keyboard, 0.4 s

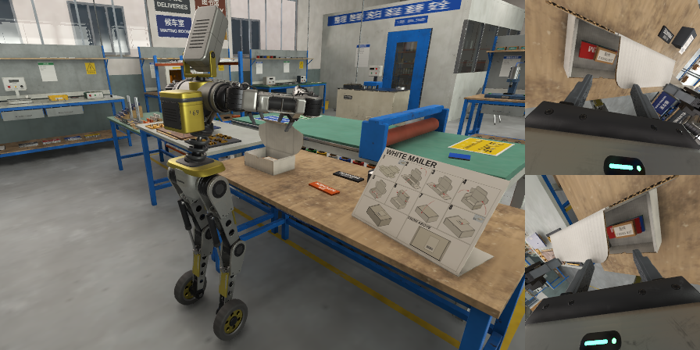R 109 307 1604, -35 83 43, 43 56 -71, 70. L -31 307 1770, 37 83 -42, 63 -55 -54, 69. Base. Camera 576, 0 35 94, 100 1 0

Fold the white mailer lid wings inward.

R> d41 f9 s45 i15 q14 l30 x8 L> a38 f10 w48 i27 e14 l20 x7
